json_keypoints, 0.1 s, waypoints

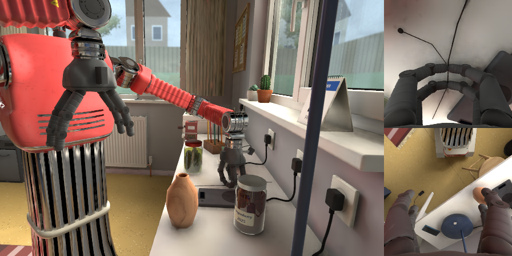R 440 -96 253, 0 0 -100, 0 100 0, 126, tips 18 -74 147, 18 74 147, -18 74 147, -18 -74 147. L 514 360 -3, 0 0 -100, 88 -47 0, 0, tips 18 7 131, 18 -8 131, -18 -7 131, -18 8 131. Camera 877 -310 363, -62 76 -20, 77 64 2
{"right": {"points": [439.9, -96.0, 372.7, 439.6, -169.0, 252.7, 439.8, -22.9, 252.7], "thumb": [18.4, -73.8, 146.7], "index": [18.4, 73.6, 146.7], "middle": [-18.4, 73.6, 146.7], "ring": [-18.4, -73.6, 146.7]}, "left": {"points": [513.3, 360.2, 117.4, 522.5, 355.4, -2.6, 504.8, 364.7, -2.6], "thumb": [18.4, 7.2, 130.7], "index": [18.4, -7.8, 130.6], "middle": [-18.4, -7.2, 130.7], "ring": [-18.4, 7.5, 130.7]}}

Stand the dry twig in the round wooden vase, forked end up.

{"right": {"points": [440.2, -95.9, 372.6, 439.9, -168.9, 252.6, 440.1, -22.8, 252.6]}, "left": {"points": [512.7, 359.9, 123.2, 522.2, 355.2, 3.2, 504.5, 364.6, 3.1], "thumb": [18.4, 5.2, 128.7], "index": [18.4, -2.7, 127.7], "middle": [-18.4, -2.4, 127.7], "ring": [-18.4, 2.4, 127.8]}}
